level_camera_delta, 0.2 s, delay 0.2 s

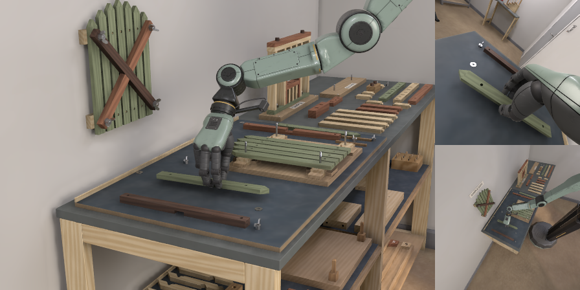R -9 533 1436, 0 100 0, -46 0 -89, 24, tips 19 33 149, 31 76 150, 8 76 150, -13 50 70. Base. Camera 580, -1 29 96, 100 2 0

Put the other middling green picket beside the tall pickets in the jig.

R523464531501515499485t501520495i499492498m499490496r500501498 B500500500
